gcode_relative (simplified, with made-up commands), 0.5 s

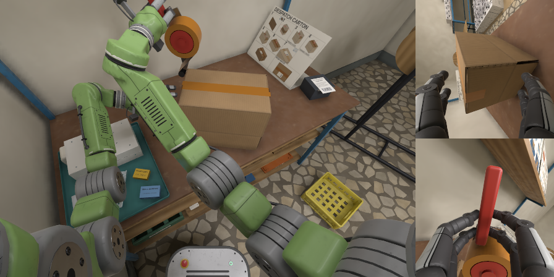R 710 138 513, 99 -12 0, -10 -83 55, 16, tips 19 -14 146, 18 18 146, -18 11 145, -18 -21 147. L 620 151 222, 21 -89 -40, -9 39 -91, 126, tips 18 74 147, 18 -74 146, -18 -74 147, -18 74 147. Base. Head 0 55. Camera 107 2 747, 57 0 -82, 0 -100 0

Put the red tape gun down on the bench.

T1 G91 G1 X-7.9 Y-42.5 Z-21.3 A-11.2 B3.7 C11.3 S1.1
T2 G91 G1 X4.9 Y12.2 Z20.8 A2.1 B4.2 C2.8 S126.1
T2 M100 (thumb) 0.0 -2.2 0.0
T2 M100 (index) 0.0 1.1 -0.4
T2 M100 (middle) 0.0 1.8 -0.1
T2 M100 (ring) 0.0 -1.4 -1.0
